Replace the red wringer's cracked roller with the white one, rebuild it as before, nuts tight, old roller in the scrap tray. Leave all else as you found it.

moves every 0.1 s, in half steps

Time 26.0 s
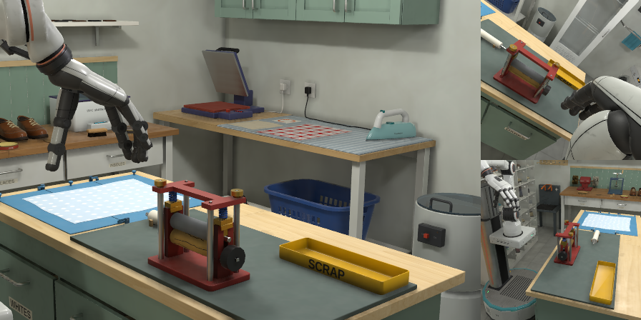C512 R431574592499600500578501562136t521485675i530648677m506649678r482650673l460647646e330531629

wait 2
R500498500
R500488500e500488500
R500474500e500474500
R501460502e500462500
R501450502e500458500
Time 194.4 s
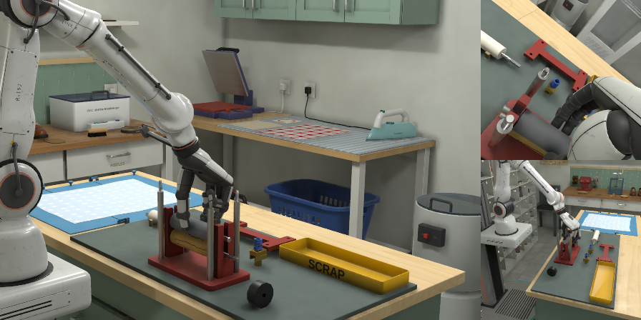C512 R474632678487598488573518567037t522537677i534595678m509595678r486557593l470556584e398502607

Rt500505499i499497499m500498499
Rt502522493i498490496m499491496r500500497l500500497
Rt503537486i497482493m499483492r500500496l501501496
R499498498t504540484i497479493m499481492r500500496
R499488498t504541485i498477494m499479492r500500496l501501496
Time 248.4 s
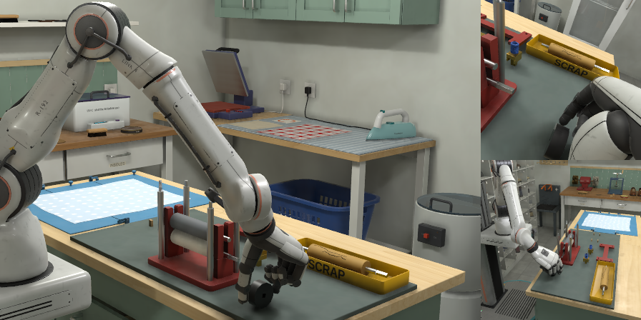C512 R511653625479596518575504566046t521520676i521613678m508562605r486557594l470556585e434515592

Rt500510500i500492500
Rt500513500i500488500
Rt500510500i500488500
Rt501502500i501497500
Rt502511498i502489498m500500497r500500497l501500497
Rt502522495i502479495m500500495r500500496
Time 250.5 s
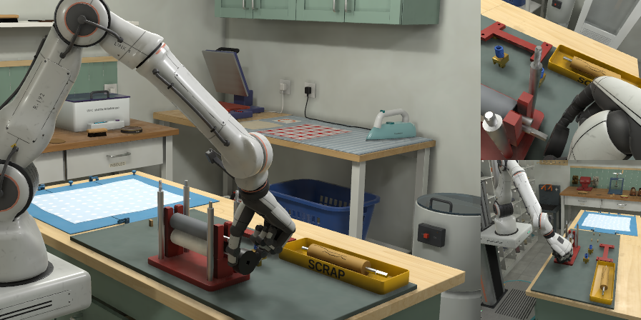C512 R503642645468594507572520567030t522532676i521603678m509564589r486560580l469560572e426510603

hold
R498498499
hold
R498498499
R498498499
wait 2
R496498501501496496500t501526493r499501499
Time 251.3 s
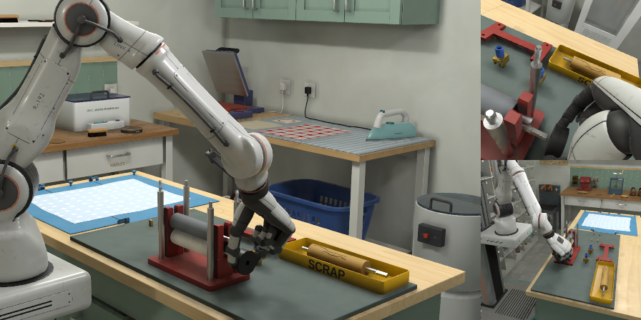C512 R503642645468594508572519567030t522532676i521603678m509564589r486560580l469560572e426510602

R494496502503490487500
R491494505505484480500
R491492505507482479500
R493496504504488484500
R493498504502494493500
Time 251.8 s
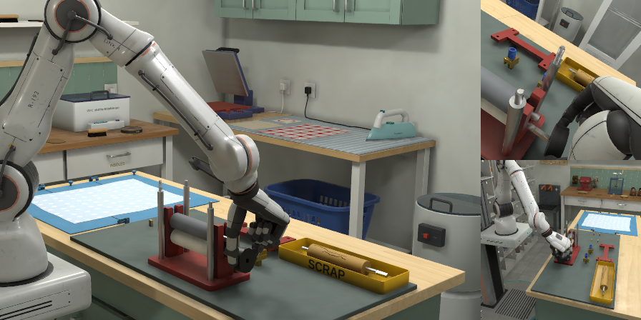C512 R502642647482598508565506576030t521532676i521603678m509564589r485561579l469560572e422508602

R493498504
R493498504
R493500504
R492502502
R492502500
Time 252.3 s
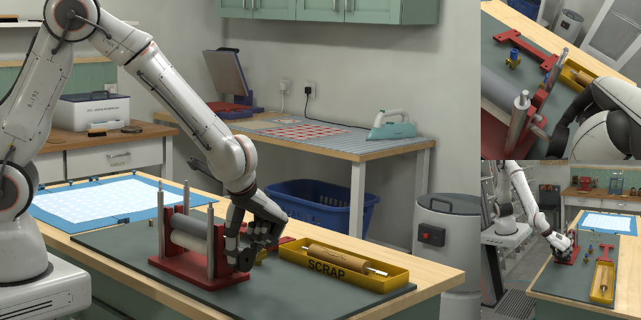C512 R501642647482598508565506576030t519532676i521603678m509564589r485561579l469560572e421508602

R491502498
R491504496
R491504498
R491504498502504501500
R491502498504508505500
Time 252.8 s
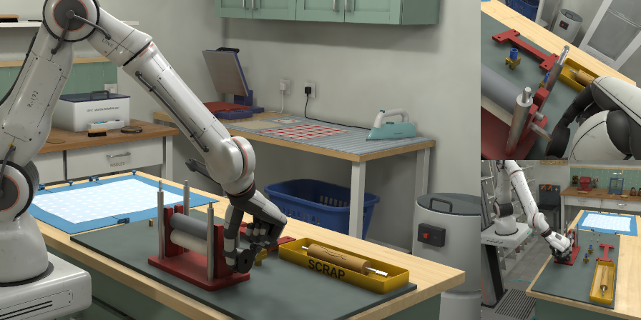C512 R501642647481598510566505575030t519533676i521604678m509564589r485561579l469560572e421508602

R493502496506510507500t505526494
R493502498506512507500
R491502498505512505500
R491502498505512505500
R492502500505508505500
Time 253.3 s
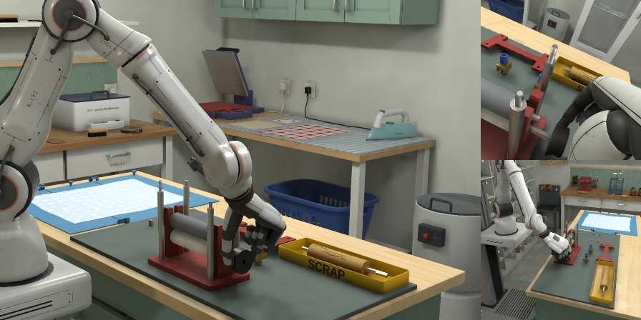C512 R500642647478596517574505567030t520533676i521604678m509564589r485561579l469560572e421508601

R492500502
R493498504
R493498506498498501500
R493498506
R492498508
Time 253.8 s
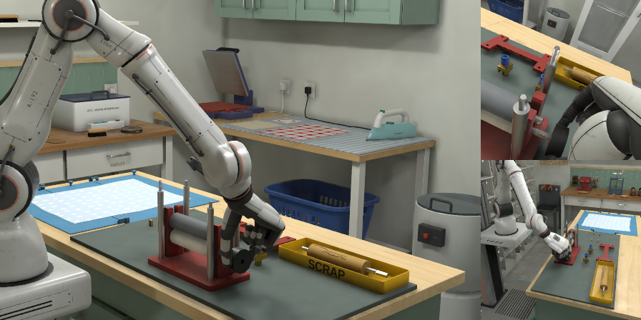C512 R499642648478596517574505568030t521533676i521603678m509564589r485561579l469560572e421508601

R490496509
R490496509
R490498507
R490498509
R490496507
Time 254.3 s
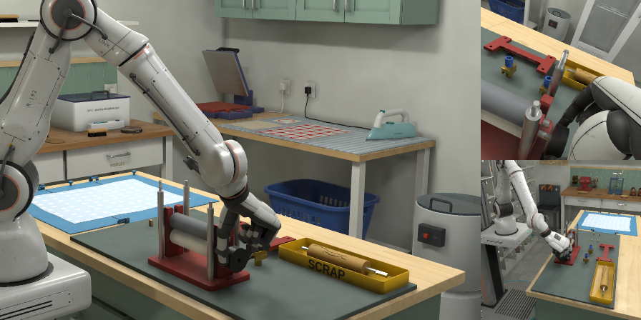C512 R497642650477596517573505568030t521532676i521603678m509564589r485561579l469560572e420507602

R490496507
R490496509
R490496509
R490496507
R491496507
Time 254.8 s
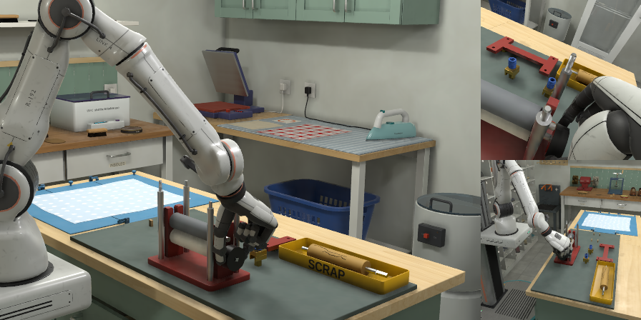C512 R496642652478596517574505568030t520533676i521603678m509564589r485561579l469560572e418507602

R493496506
R493496504
hold
R498498499
hold
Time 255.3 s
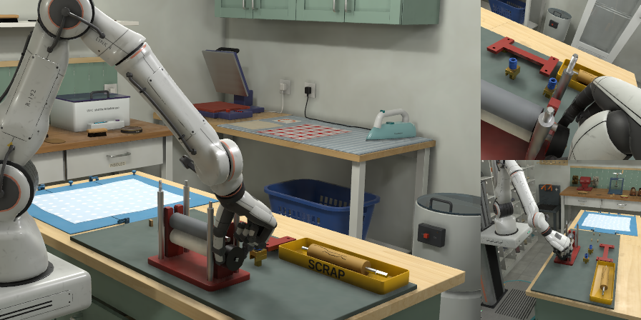C512 R495642652478596517574505568030t520532676i521603678m509564589r485561579l469560572e418507602

R498496499
hold
hold
R498498499
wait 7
Rt502518496i503480496
Rt501505499i501494499r501500500l499500500
Rt500499500i500501500
Rt500499500i500501500
Rt500498500i500501500
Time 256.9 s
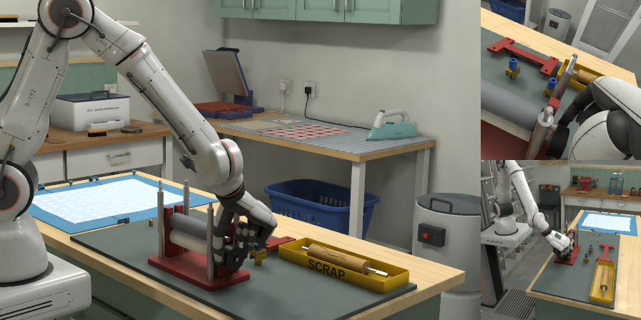C512 R495642652478596517573505568033t521530676i521606678m509564589r486561579l467560572e418507602

R498498501t500498500i500501500r499500500l501500500
Rt500492500i500505500m500499503r499499502l501500502
Ri500507500m500499508r499499505l502497506
Ri500504500m500499508r500498505l501498504
Rt501498500m500500509r500498509l501498507
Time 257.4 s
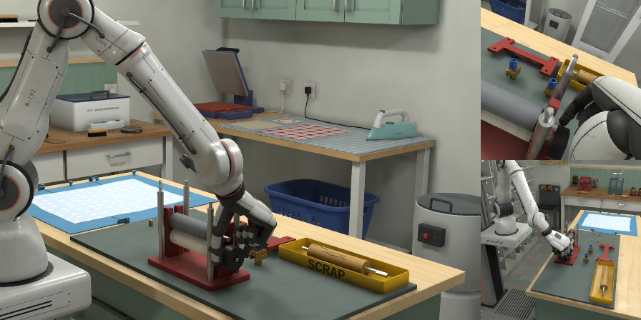C512 R495642652477596517573505568044t521523676i521612678m509563597r486559585l469557577e418507602

Rm500499508r500500506l500500505
Ri500499500r500501505
R498494499m500499503r500500503l501500502
R498478499l501500502
R499456498m500500501r500499502
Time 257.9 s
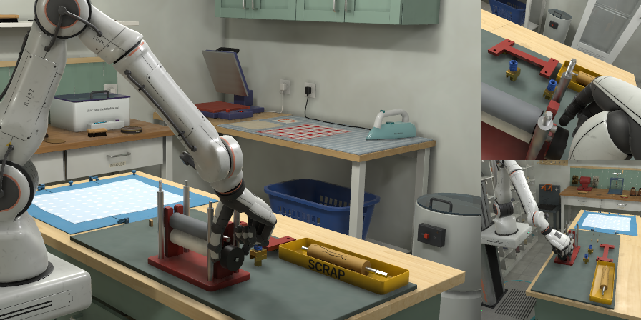C512 R495639652477596517573505568043t521522676i521611678m509561605r486558592l469557583e417506602

R500428500l501499501
R498408501r500499502l501499501
R498398501r500499501
R501392502500502500500l501499501
R502396506498508499500
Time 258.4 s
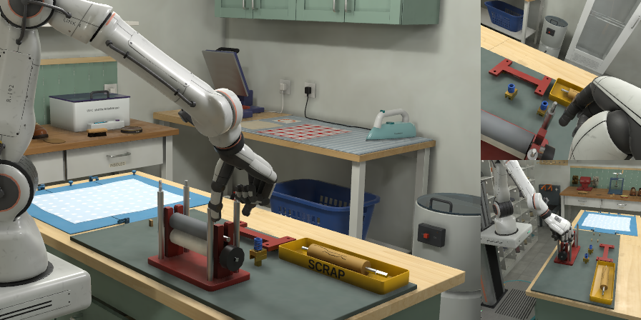C512 R496614653479596517575504566043t521522676i521611678m509562605r486557594l470555584e401502600

R503400512495514497500
R503424520493522496500
R507442525490528494500
R507466525490528494500
R509478525490528493500
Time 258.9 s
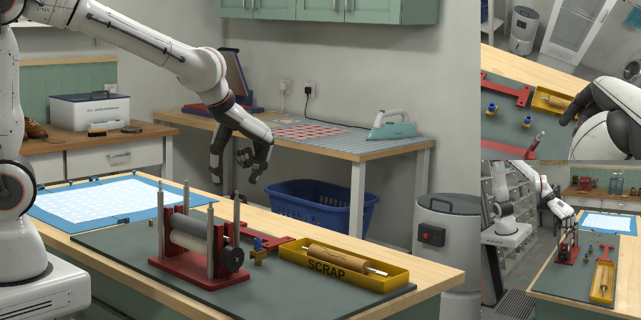C512 R498598658487598513588505547043t521522676i521611678m509562605r486557594l470555584e388500598

R506488523490526494500
R506494521492524494500
R506500521493524496500
R506502523491524496500
R509506525489528497500
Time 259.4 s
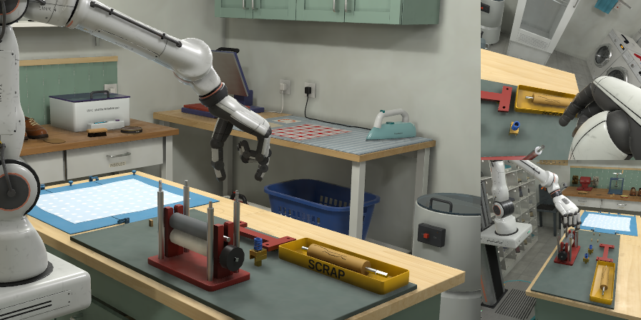C512 R500598663494600507597504524043t521522676i521611678m509562605r486557594l470555584e387500598

R509508526489530497500
R510512528487534497500
R513516534483540499500
R520520542479548500500
R524524549475556501500
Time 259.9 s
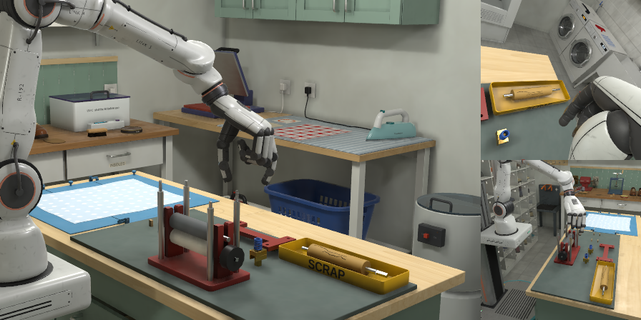C512 R505601672496600494599503486043t521522676i521611678m509562605r486557594l470555584e399502608

R524526547476556503500
R522526544477554506500
R519530538479548508500
R518540536482544509500
R517550533484542511500
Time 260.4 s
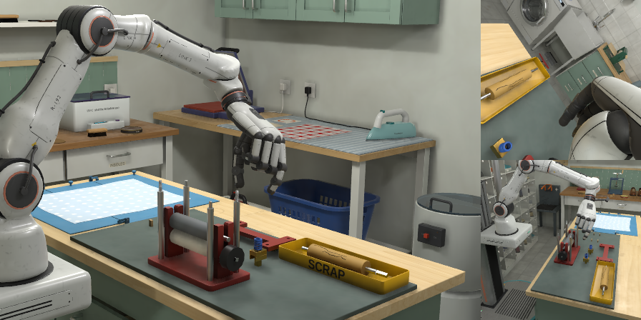C512 R510609683485597480581500442043t522522676i521611678m509562605r486557594l470555584e421517635

R516572527487538512500
R512592522491532511500
R508602512494522508500
R504594505497512505500
R500572500
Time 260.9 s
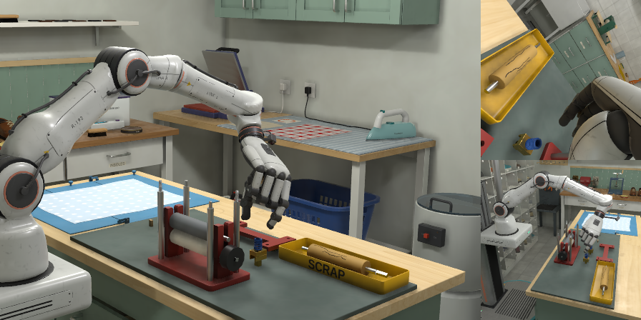C512 R512633688474594477567500425043t522522676i521611678m509562605r486557594l470555584e436539650

R499546498
R499520496
hold
R499498498
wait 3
R499498498
R501498498
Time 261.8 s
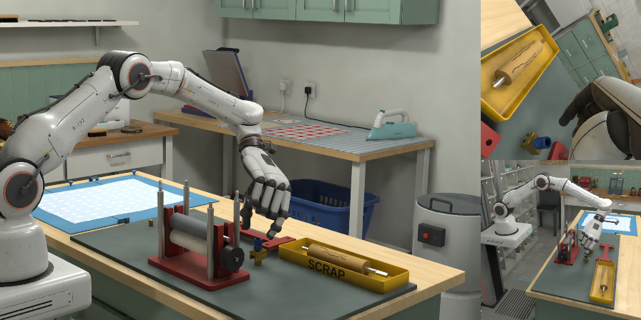C512 R512637688474594477567500426043t522522676i521611678m509562605r486557594l470555584e437541651

hold
hold
hold
R498514499t500506500i501494500
R498530499498498499500t500512500i501489500
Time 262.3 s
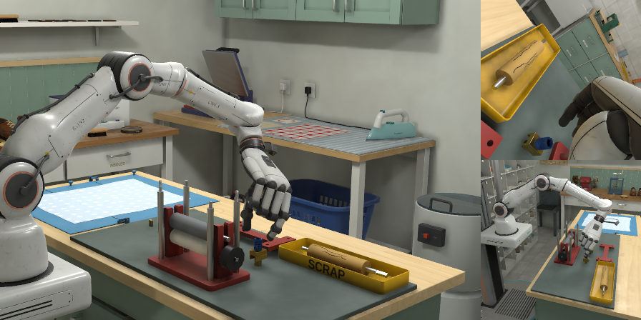C512 R512639688474594477567500426038t522525676i521608678m509562605r486557594l470555584e438541652

R498548499t500501500i500497500
R499554498t500507499i500494499m500500499r500500498l500500499
R499548498t500500501i500498500m499500500r500501500l500501500
R499534498t500503500i500496500r500500501
R499516498t500503501i500497501m500500501r500500501l500500501
